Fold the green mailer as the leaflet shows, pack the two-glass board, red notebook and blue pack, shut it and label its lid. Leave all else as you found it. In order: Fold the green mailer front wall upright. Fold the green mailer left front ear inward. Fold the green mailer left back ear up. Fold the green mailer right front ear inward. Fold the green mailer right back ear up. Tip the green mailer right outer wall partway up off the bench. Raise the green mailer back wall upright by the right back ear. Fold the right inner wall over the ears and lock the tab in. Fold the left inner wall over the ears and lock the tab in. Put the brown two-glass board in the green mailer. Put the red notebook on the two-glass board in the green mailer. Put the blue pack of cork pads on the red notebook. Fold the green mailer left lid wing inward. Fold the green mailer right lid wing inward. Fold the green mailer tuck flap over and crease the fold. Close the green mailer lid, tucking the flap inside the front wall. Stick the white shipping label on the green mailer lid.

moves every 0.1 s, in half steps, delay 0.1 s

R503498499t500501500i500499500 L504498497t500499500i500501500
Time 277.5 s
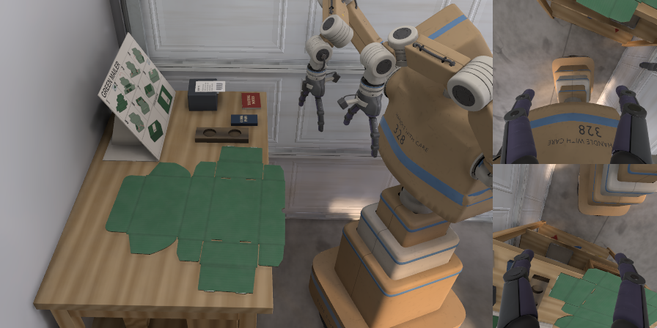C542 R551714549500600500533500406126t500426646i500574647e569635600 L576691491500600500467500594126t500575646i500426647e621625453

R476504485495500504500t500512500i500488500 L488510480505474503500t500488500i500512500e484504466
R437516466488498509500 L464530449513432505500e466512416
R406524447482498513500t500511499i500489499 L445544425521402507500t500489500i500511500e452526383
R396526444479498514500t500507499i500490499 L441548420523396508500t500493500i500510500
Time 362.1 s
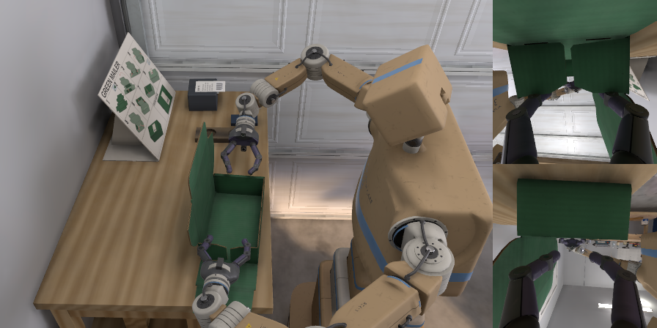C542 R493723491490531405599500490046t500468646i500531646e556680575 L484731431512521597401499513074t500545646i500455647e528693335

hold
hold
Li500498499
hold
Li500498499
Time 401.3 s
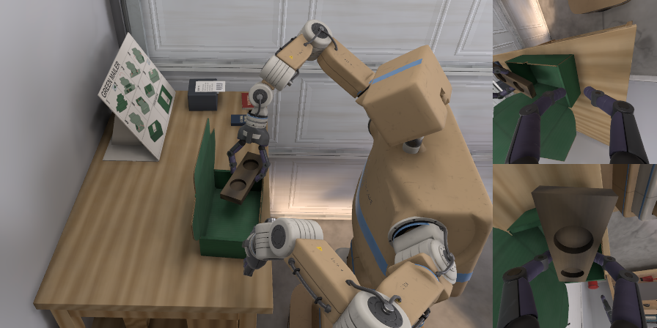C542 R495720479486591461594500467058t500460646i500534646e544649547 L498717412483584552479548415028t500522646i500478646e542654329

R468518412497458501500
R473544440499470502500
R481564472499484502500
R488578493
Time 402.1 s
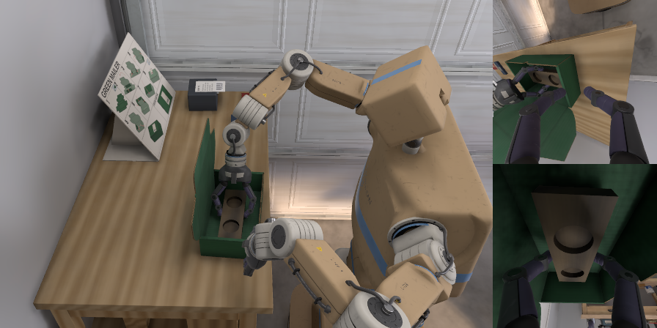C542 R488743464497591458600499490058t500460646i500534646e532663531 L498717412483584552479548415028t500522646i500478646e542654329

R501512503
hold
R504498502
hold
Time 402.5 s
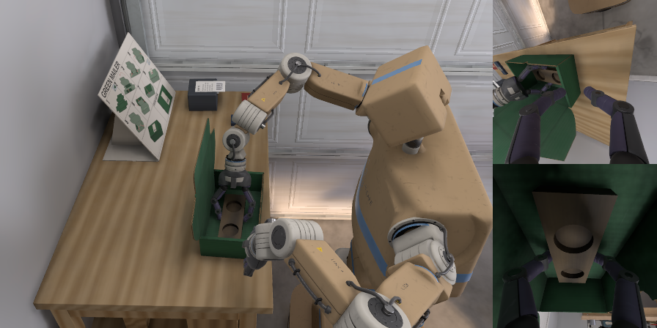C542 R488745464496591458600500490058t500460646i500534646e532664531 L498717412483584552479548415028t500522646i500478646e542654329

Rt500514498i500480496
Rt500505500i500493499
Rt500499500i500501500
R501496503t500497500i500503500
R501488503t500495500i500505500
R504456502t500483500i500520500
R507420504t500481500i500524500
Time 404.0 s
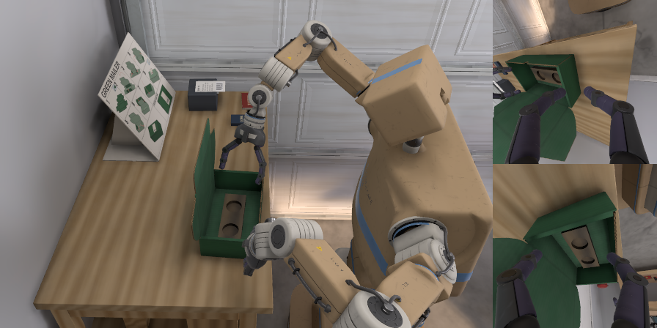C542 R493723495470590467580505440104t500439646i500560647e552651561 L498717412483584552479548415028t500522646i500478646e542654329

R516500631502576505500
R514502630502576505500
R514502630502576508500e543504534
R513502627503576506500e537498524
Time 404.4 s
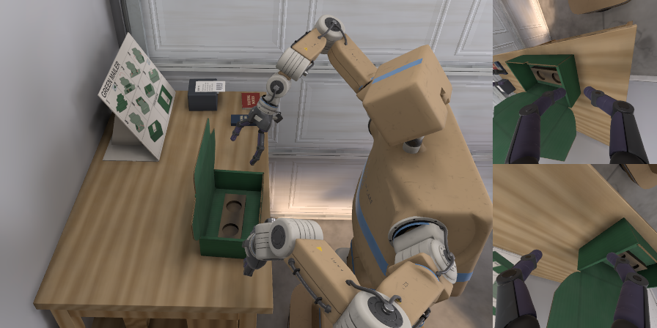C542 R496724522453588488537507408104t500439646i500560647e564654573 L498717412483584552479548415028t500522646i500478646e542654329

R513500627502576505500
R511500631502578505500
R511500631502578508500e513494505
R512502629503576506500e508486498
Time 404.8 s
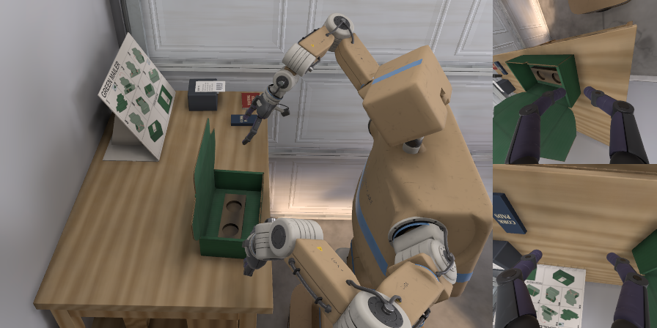C542 R498724550450585515484508402104t500439646i500560647e570654576 L498717412483584552479548415028t500522646i500478646e542654329

R511500631503578506500
R510500633502578505500
R510500630501576507500
R509500635502578508500
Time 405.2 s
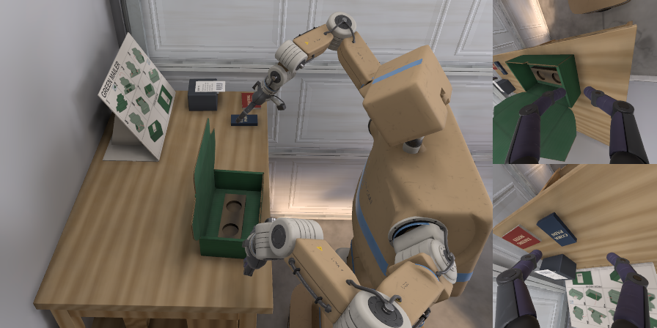C542 R500725577461583539436506424104t500439646i500560647e570655577 L498717412483584552479548415028t500522646i500478646e542654329

R509500632503578506500e463504480
R507500631503576506500e452502472
R507504626503574506500e442516469
R508516620503570506500e431536468
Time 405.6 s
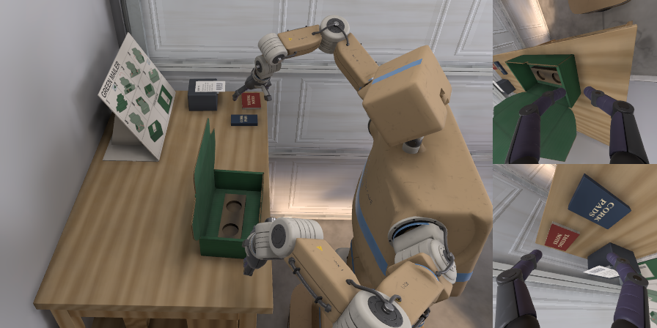C542 R502726605484582555405503468104t500439646i500560647e562657573 L498717412483584552479548415028t500522646i500478646e542654329

R507546581502548505500
R503564540503524504500
R502548513504508502500
hold
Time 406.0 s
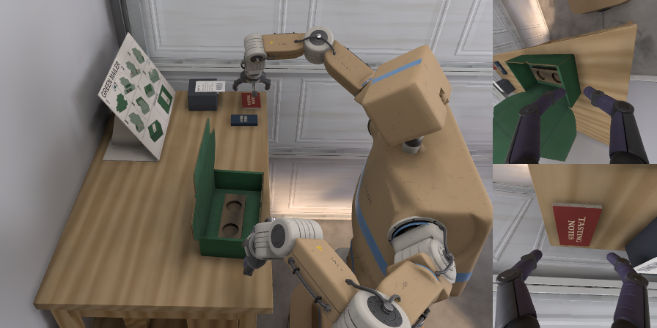C542 R504736620499581558400500497104t500439646i500560647e555665571 L498717413483584552479548415028t500522646i500478646e542654329

hold
R501496498
R501500498t500507500i500495500
R500520496t500512500i500489500 L503498499
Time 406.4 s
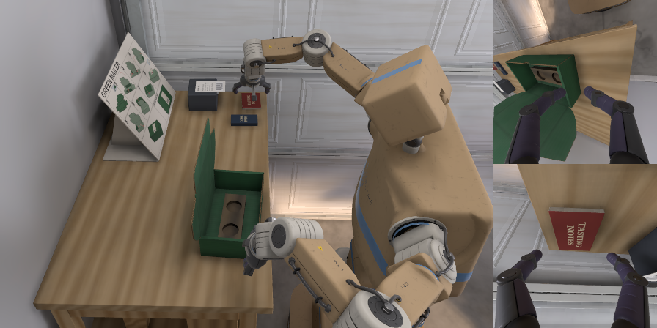C542 R503737620498581559400500498104t500439646i500560647e554666571 L498717412483584552479548415028t500522646i500478646e542654329

R499540493500502500500t500511500i500489500
R500546496t500501500i500496500
R501536498i500497500
R504520497t500498500i500498500
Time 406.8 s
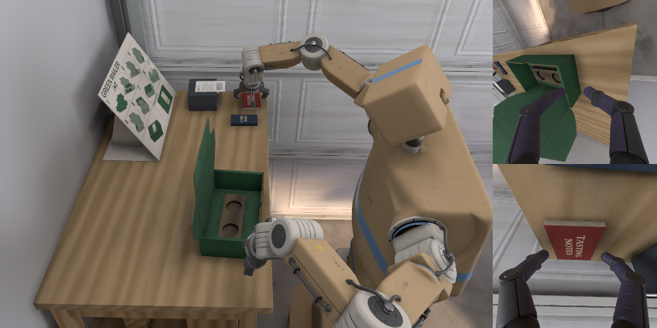C542 R503745619499581559400500499085t500448646i500550647e553670571 L498717413483584552479548415028t500522646i500478646e542654329

Rt500502500
Rt500501500
Rt500508500i500487500
Rt500515499i500477498
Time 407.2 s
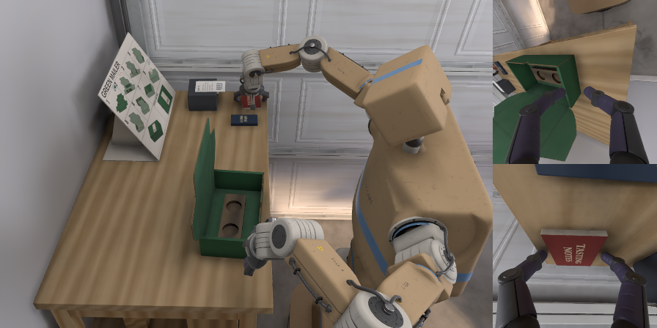C542 R503746619499580559400500498086t500447646i500550647e553671571 L498717412483584552479548415028t500522646i500478646e542654329

Rt500518499i500473497
R503500499t500517499i500477497
R503490499i500482498
R503480499
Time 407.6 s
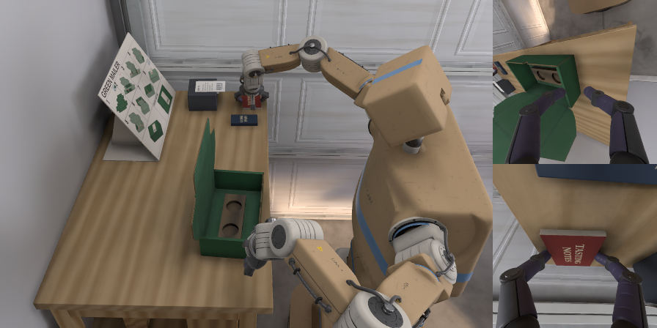C542 R503746619499581559400500498068t500454646i500539646e553671571 L498717412483584552479548415028t500522646i500478646e542654329

R503464495i500481497
R504452488
R504440484
R503438481
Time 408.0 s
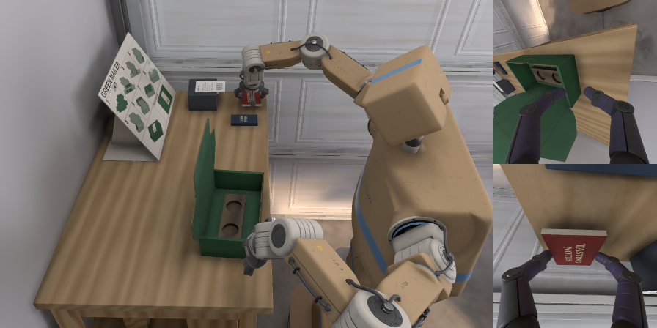C542 R503739618499581559400500498068t500456646i500540646e554666571 L498717413483584552479548415028t500522646i500478646e542654329

R503458486
R503482495
hold
hold
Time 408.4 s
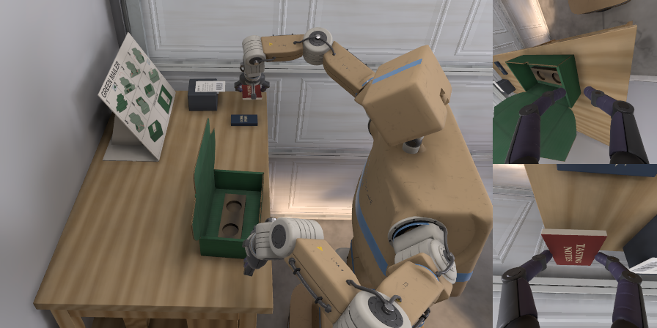C542 R503732616499581559400500498068t500456646i500540646e554664570 L498717412483584552479548415028t500522646i500478646e542654329

hold
R504496497
R502490471500492500500e502486496
R496478427500480500500e511462492
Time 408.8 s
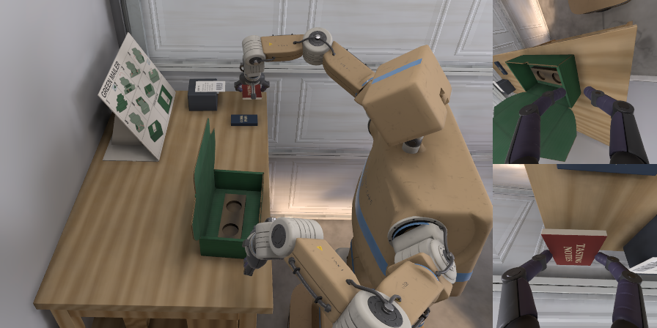C542 R503732614498581559400500496068t500456646i500540646e555663570 L498717413483584552479548415028t500522646i500478646e542654329

R496468393500472500500e515448485
R496464380500468500500e510446478
R496466377498468499500e504448471
R495466379498466499500e498446461
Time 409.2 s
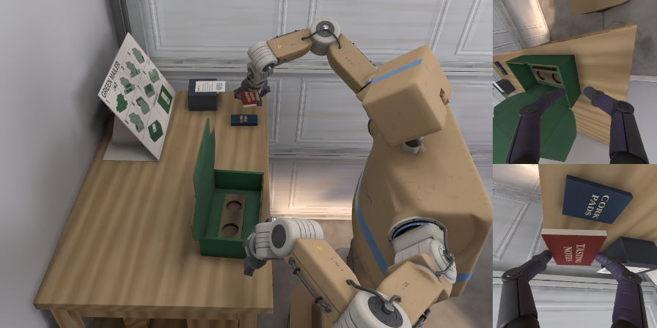C542 R501726592485580557403500475068t500456646i500540646e558652567 L498717412483584552479548415028t500522646i500478646e542654329

R495472379498466499500e496448452
R495476379498468499500e492446443
R495484379498468499500e488456441
R493490378498466499500e484470446
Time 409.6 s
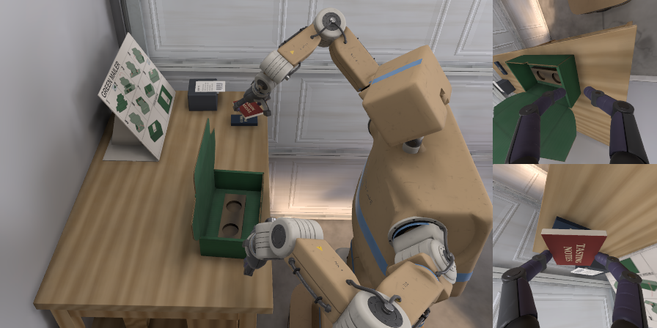C542 R499721567472580553412500453068t500456646i500540646e557641556 L498717412483584552479548415028t500522646i500478646e542654329

R494494376498466499500e480480448
R493494378498466499500e477484447
R494498376498466499500e477486442
R493498378498466499500e479486439
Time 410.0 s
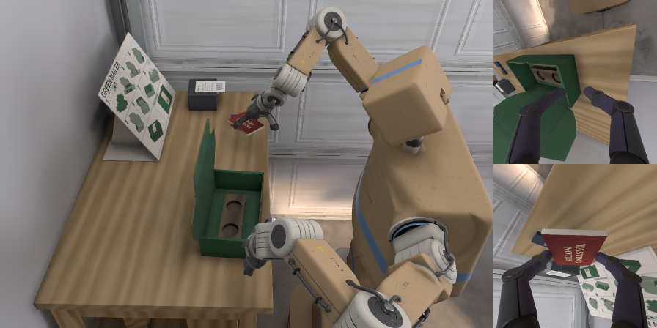C542 R497721542461581544425500433068t500456646i500540646e554636545 L498717412483584552479548415028t500522646i500478646e542654329

R493498378500466500500e488478425
R494496381500466500500e492480426
R494496381498466499500e491490432
R494496381497464501500e489496440
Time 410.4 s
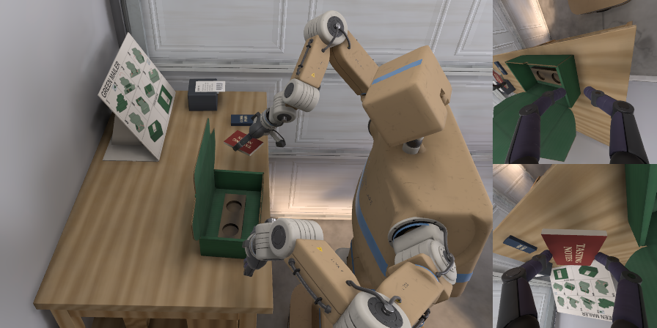C542 R496721516452581534444501417068t500456646i500540646e551633529 L498717412483584552479548415028t500522646i500478646e542654329

R493498383497464501500e488502441
R494498384498466499500e488506441
R494496381498466499500e489508440
R493496383499466502500
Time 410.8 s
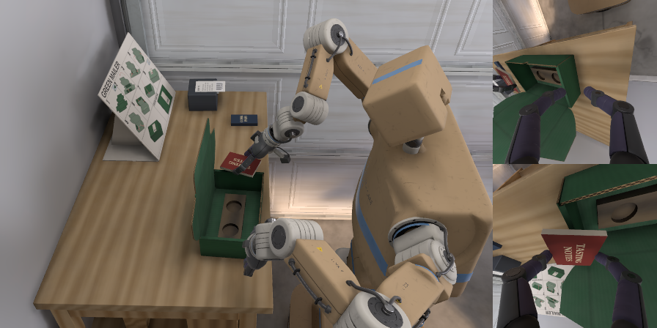C542 R494721491445581521465501406068t500456646i500540646e550633517 L498717412483584552479548415028t500522646i500478646e542654329

R492498384499466502500
R492502384500466500500
R491520407498472499500
R489550444497482501500
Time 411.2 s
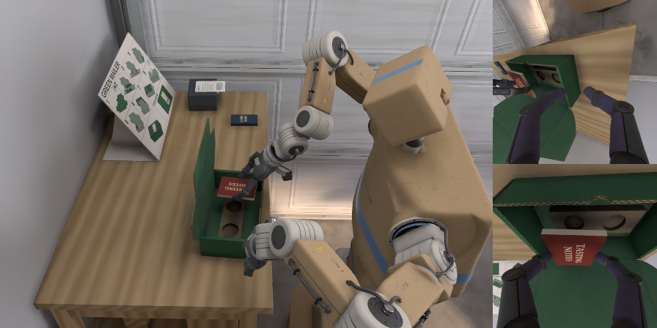C542 R491723467442581508487501401068t500456646i500540646e548637505 L498717412483584552479548415028t500522646i500478646e542654330

R486572479
R488576496e458562489
R492564502e459562501
R498546504e469550504
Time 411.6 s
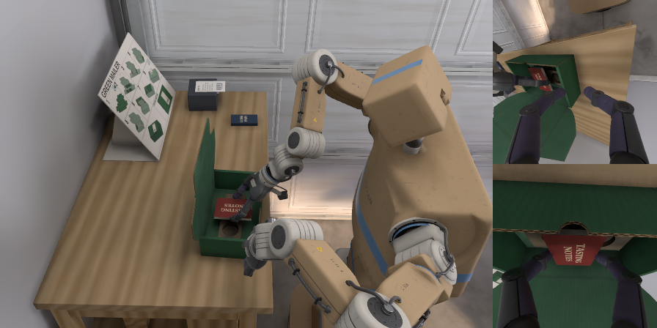C542 R489737464442581506490500400068t500456646i500540646e540648502 L498717412483584552479548415028t500522646i500478646e542654330

R503524504e483528502
hold
R504500502500498500500
hold
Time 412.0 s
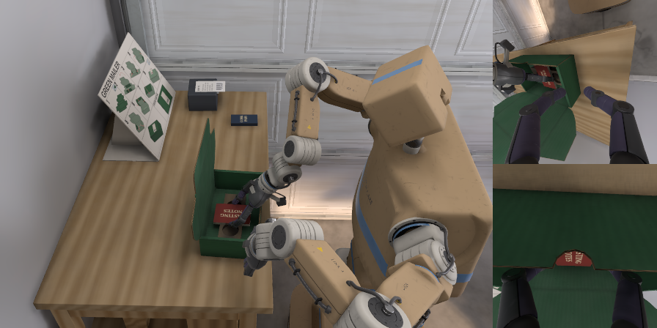C542 R489740464441581505491500400068t500456646i500540646e538651502 L498717412483584552479548415028t500522646i500478646e542654329

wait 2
Rt500510499i500485498
R504498502t500503500i500495500
R504496502t500499500i500501500
R504490502t500497500i500503500
R504464502t500495500i500505500
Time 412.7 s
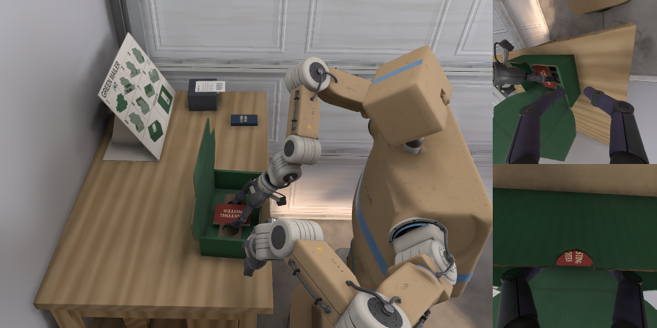C542 R489740464442581505491500400072t500454646i500542647e538651503 L498717412483584552479548415028t500522646i500478646e542654330

R504432505t500491500i500511500
R516412513t500495500i500509500
R525414529
R522446569501500498500
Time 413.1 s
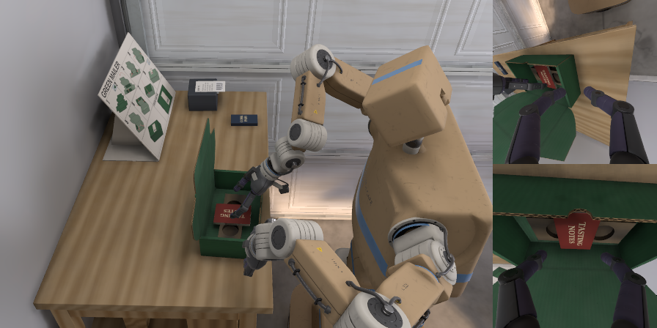C542 R491725467441581505491500400088t500447646i500551647e543642508 L498717412483584552479549415028t500522646i500478646e542654329

R513480607500498496500e513478602
R510498630499498493500
R511500631499498493500
R511500631501498494500
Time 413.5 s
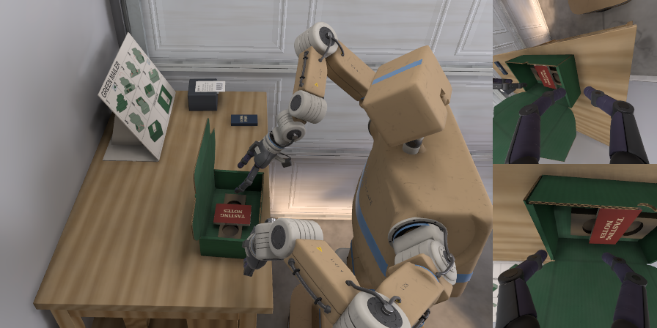C542 R493723490444583504493500400088t500447646i500552647e546639533 L498717412483584552479549415028t500522646i500478646e542654329

R512500629501498494500e540516624
R511500631501498494500e551522621
R510500633501498494500e560530616
R510500630499498493500e562538604
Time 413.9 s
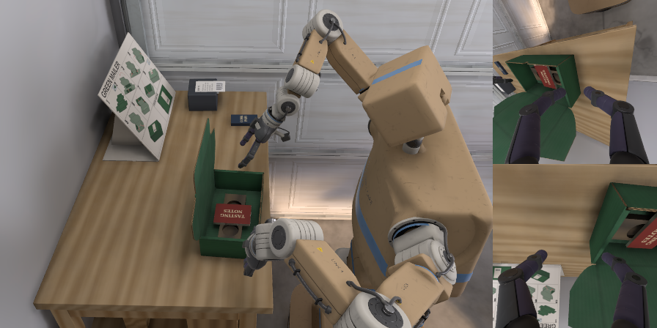C542 R495723517448585503495500400088t500447646i500552647e557643558 L498717412483584552479549415028t500522646i500478646e542654329

R510500630499498493500e567544595
R509500627501498494500e565544578
R510500626501498494500e564548566
R510498626500498496500e557556558
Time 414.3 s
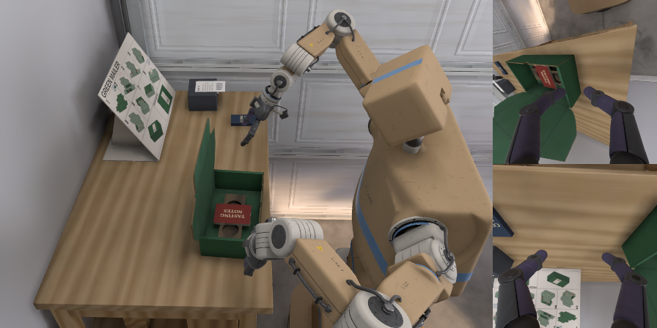C542 R497724544452588501497500400088t500447646i500552647e571653576 L498717412483584552479548415028t500522646i500478646e542654329

R510498630502498496500
R511500628503498495500
R510502626501498494500
R509508623501498494500
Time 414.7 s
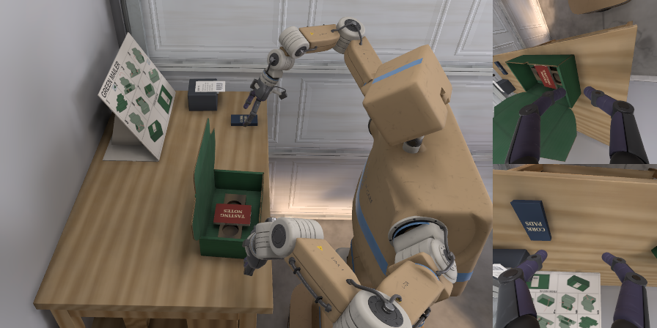C542 R498725571455590499499499400088t500447646i500552647e582663585 L498717413483584552479548415028t500522646i500478646e542654329

R508520611503498495500
R507544576
R502562538
R501546510
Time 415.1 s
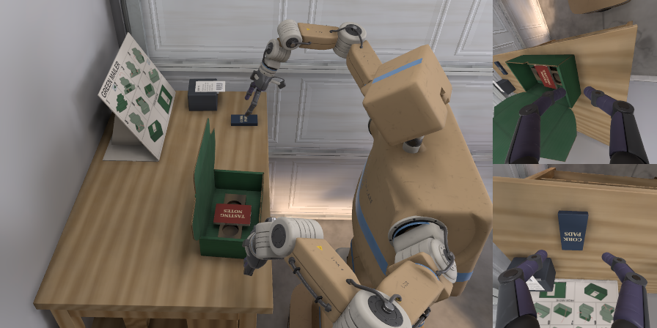C542 R500734587458591499500499400088t500447646i500552647e583668587 L498717413483584552479548415028t500522646i500478646e542654329

R502516501e495514502
hold
hold
R496518498t500509500i500494500
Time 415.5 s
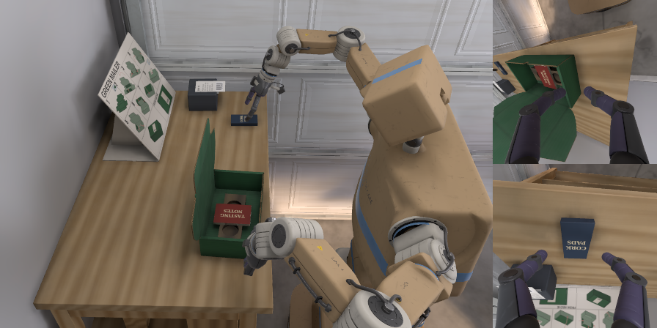C542 R500736588458591500500500400088t500447646i500552647e583670587 L498717413483584552479548415028t500522646i500478646e542654329

R494542499t500514500i500488500
R496548500i500488500e490522501
R498536499t500499500i500497500e490524501
R501518498t500502500i500493500e493514501
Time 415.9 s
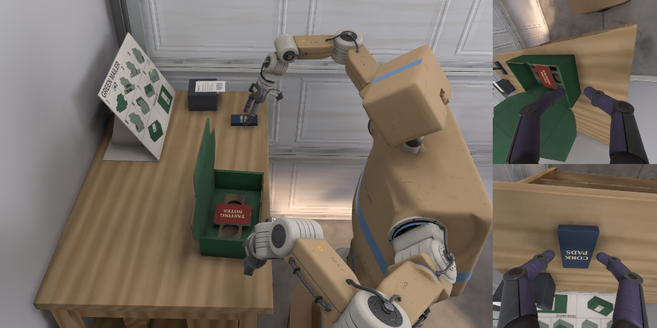C542 R498745588458591500500500400066t500459646i500541647e582674588 L498717413483584552479548415028t500522646i500478646e542654329

Rt500501500i500497500
Rt500501499i500491499
Rt500507499i500486498
Rt500501500i500501500
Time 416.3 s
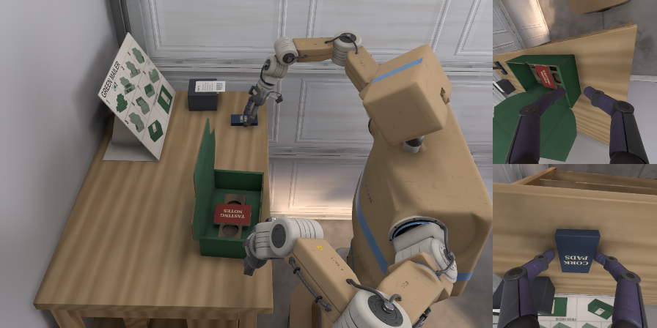C542 R498746588458591500500500400056t500460646i500533646e582675588 L498717413483584552479548415028t500522646i500478646e542654329

hold
Ri500508501
Rt500505500i500496500
Rt500505500i500495500
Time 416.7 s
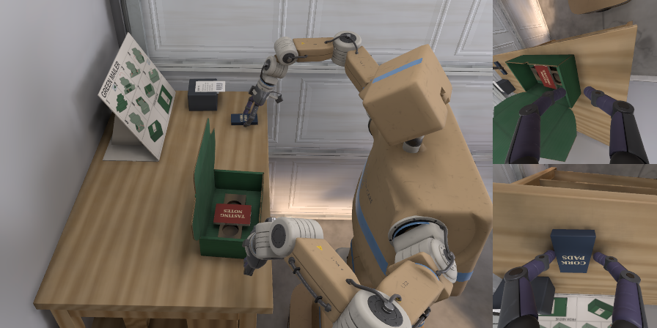C542 R498746588458591500500500400059t500462646i500537647e582675588 L498717413483584552479548415028t500522646i500478646e542654329

Rt500505500
Rt500502500i500500501
Rt500503499i500495499
Rt500507499i500489498
Rt500509498i500485497
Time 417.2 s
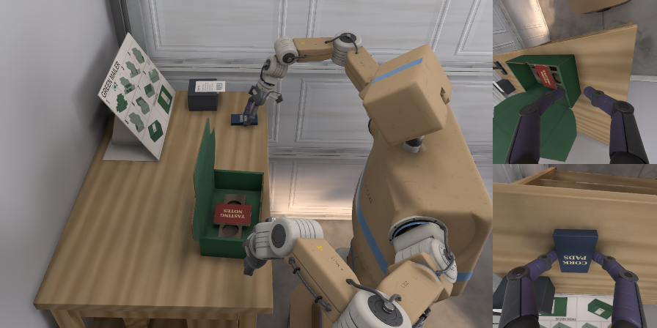C542 R498746588458591500500500400052t500466646i500534647e582675588 L498717413483584552479548415028t500522646i500478646e542654329

R504486497
R504474497t500510498i500486497
R505460498
R508452498
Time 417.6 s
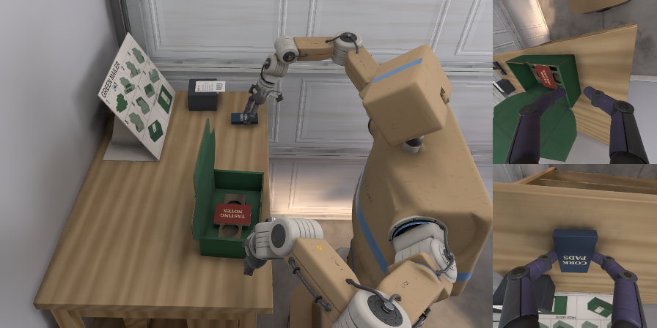C542 R499743588458591500500500400050t500466646i500533646e582674588 L498717413483584552479548415028t500522646i500478646e542654329

R511440497
R513440498
R510458499
hold
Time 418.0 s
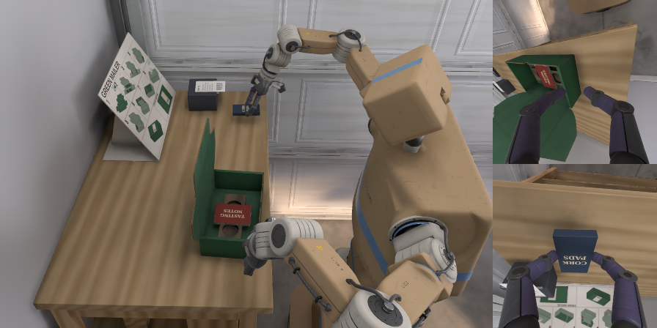C542 R500732588457590500500500400050t500466646i500533646e584671588 L498717413483584552479548415028t500522646i500478646e542654329

hold
hold
R497482451500484500500 L472486489519476494500t500495500i500505500
R494466401500466500500e482472488 L440474481537450490500
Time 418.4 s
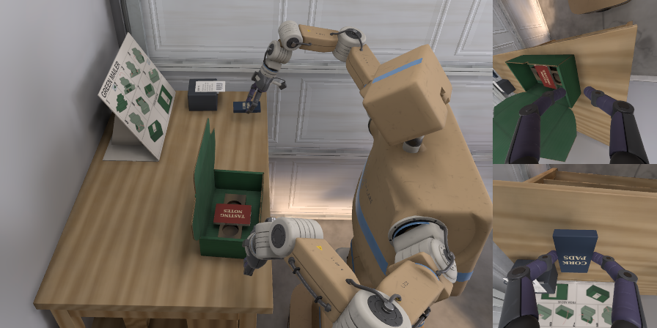C542 R501731587458591500501500400050t500466646i500533646e583670587 L498717413482583552480549415028t500522646i500478646e542655328

R492458375500458500500e475468484 L422468472547438489500t500494500
R492460375500456500500e469468481 L422466472549438490500t500495500i500505500
R492468380500456500500 L425466478547440489500t500495500i500505500
R493474378500456500500 L431470481544444490500t500495500i500505500
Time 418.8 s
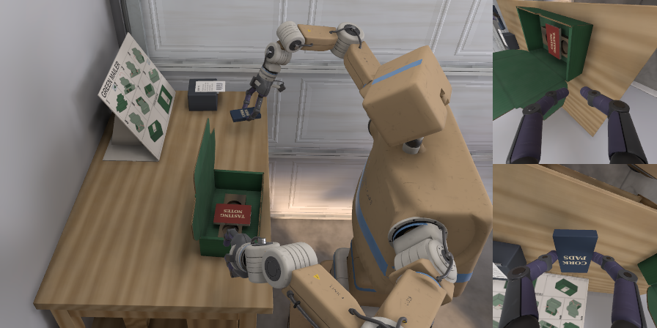C542 R498724563459591488530501404050t500466646i500533646e578664584 L481710408463566566518574435015t500515646i500484647e546665321

R492482375498456499500 L455480487531462494500t500495500i500505500
R489488372498456499500 L483490493t500495500i500505500
R490492374498456499500 Lt500495500i500505500
R490494374498456499500e440474454 Lt500495500i500505500
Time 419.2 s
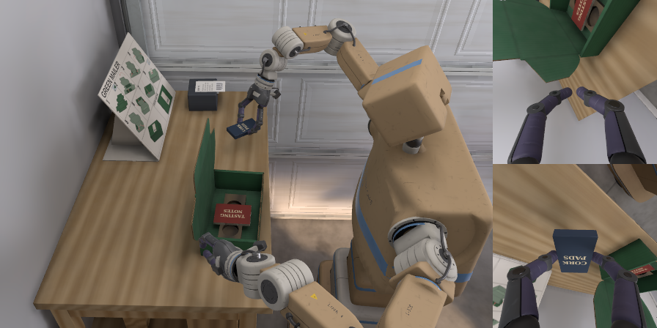C542 R496721537466591477557501418050t500466646i500533646e567659577 L473707406451556567534583455003t500509646i500490647e547668319

R490496374497454501500 Li500505500
R491496373497454501500 Lt500497498i500504498
R492496375497456501500 L503498499t500489495i500516493
R489494373499456502500 Lt500494498i500508497
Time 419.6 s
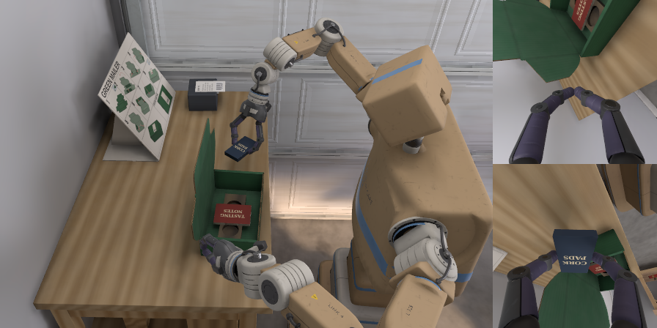C542 R494721510475591466580500440050t500466646i500533646e554655565 L473707406451556567533583455000t500506646i500493647e547668319

R489496376500456500500 Lt500496499i500505498
R491496377500456500500e443486408
R490496374497456501500e447488399
R490500379497458501500 Lt500497498
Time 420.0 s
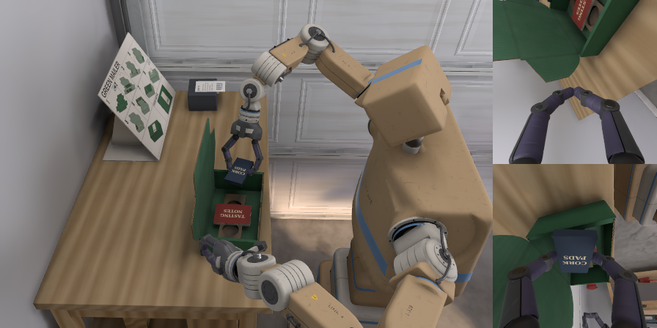C542 R492721484487591461595500468050t500466646i500533646e542652547 L473707406451556567533583455000t500505646i500493647e547668319

R488522400499466502500 Li500505498
R484546432499476502500
R486566467
R488570493497496501500
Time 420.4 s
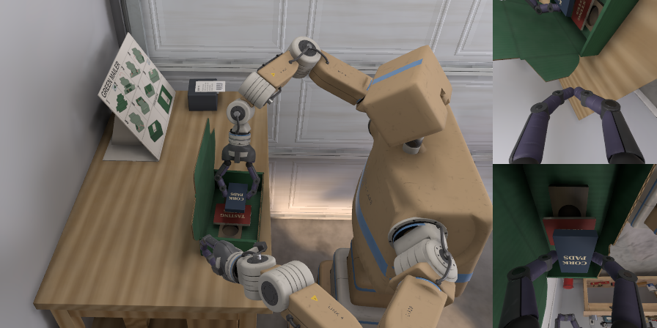C542 R489727465497591459600499491050t500466646i500533646e535657531 L473707406451556567533583455000t500506646i500493647e547668319

R493558505499500502500
R497536505
R502516501 Li500504498
Lt500497498
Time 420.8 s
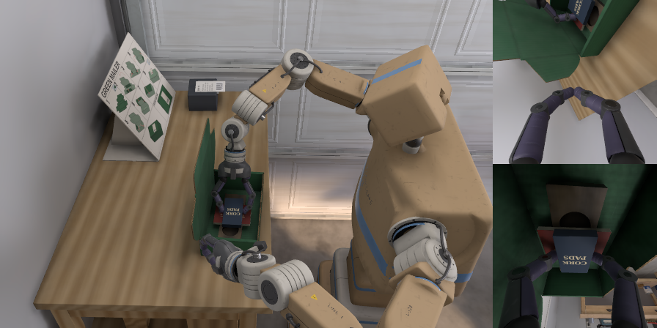C542 R488738465497591458600500491049t500466646i500533646e533662531 L473707406451556567533583455000t500506646i500493647e547668319

hold
hold
Lt500498499
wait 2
L501496503
hold
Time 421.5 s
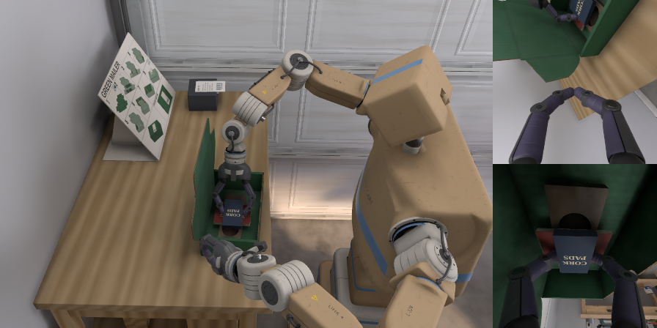C542 R488738465496591458600500491049t500466646i500533646e533662531 L473707406451556567533583455000t500506646i500493646e547668319

hold
hold
R504502502 L462496516
R503504504 L426498533e442478553
R501506503 L429504552
